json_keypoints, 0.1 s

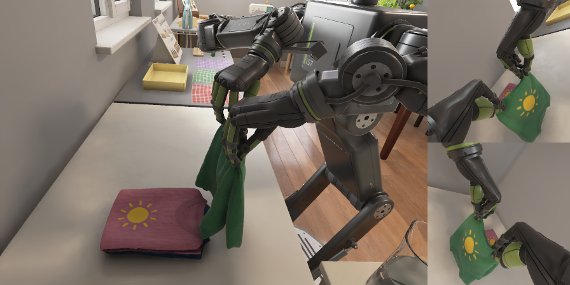R 403 170 247, 16 8 -98, 89 42 18, 0, tips 17 37 125, 23 52 126, 3 53 126, -13 47 122, -28 49 109. L 421 280 245, 15 -11 -98, -76 62 -19, 0, tips 12 -49 124, 21 -47 125, 9 -60 131, -12 -47 121, -28 -49 109. Base. Camera 586 629 495, -26 -81 -52, -96 26 7
{"right": {"points": [383.6, 160.6, 365.4, 394.1, 165.8, 245.5, 412.2, 174.4, 249.2], "thumb": [16.8, 37.3, 125.3], "index": [23.0, 52.5, 126.4], "middle": [3.1, 53.0, 126.4], "ring": [-12.7, 47.2, 121.7], "little": [-27.6, 49.4, 109.4]}, "left": {"points": [402.9, 293.6, 363.0, 412.9, 286.3, 243.2, 428.2, 273.9, 246.9], "thumb": [12.0, -48.6, 123.7], "index": [20.5, -47.0, 124.5], "middle": [8.9, -60.1, 131.2], "ring": [-12.4, -46.9, 121.3], "little": [-27.9, -48.6, 109.4]}, "base": [0.0, 0.0, 0.000]}

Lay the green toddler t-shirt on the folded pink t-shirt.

{"right": {"points": [384.3, 160.6, 358.3, 394.7, 166.3, 238.5, 412.5, 174.7, 242.1], "thumb": [19.2, 71.1, 109.4], "index": [18.7, 32.3, 117.3], "middle": [4.3, 43.2, 120.9], "ring": [-12.6, 47.6, 121.2], "little": [-27.5, 49.3, 109.4]}, "left": {"points": [403.5, 293.8, 356.0, 413.6, 286.5, 236.3, 428.8, 274.1, 240.0], "thumb": [18.8, -77.6, 109.4], "index": [19.3, -32.7, 117.4], "middle": [4.9, -38.3, 120.5], "ring": [-12.4, -47.2, 121.2], "little": [-27.8, -48.5, 109.4]}, "base": [0.0, 0.2, 0.000]}
